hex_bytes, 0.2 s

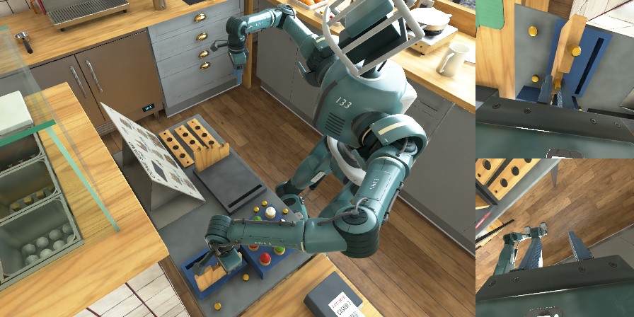R -13 750 1056, -1 100 0, -24 0 97, 54. L -49 876 331, 0 100 0, -58 0 81, 12. Base. Camera 966, -1 77 64, 100 1 0

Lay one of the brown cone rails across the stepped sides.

8627D485B80880B8B98338007FF77D800800800FFF800800800
